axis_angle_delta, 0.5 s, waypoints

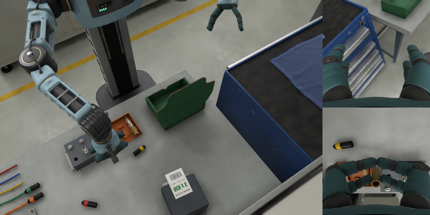R 617 -276 77, -1 1 -100, 0 -100 -1, 0, tips 19 -7 108, 19 8 108, -19 14 109, -19 -15 109. L 391 381 139, 63 -49 -60, -72 -65 -22, 112, tips 19 66 131, 19 -66 131, -19 -66 131, -19 66 131. Base. Camera 1016 -265 935, -46 23 -86, 51 86 -5

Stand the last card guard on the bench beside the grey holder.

right position: 0.1 0.0 -6.3; rotation: 0.01 -1.00 0.02 0.5; thumb: 0.0 -0.1 -0.1; index: 0.0 -0.2 0.0; middle: 0.0 -0.2 -0.1; ring: 0.0 0.2 -0.1
left position: 0.0 -0.1 0.0
base: 0.0 0.0 0.0
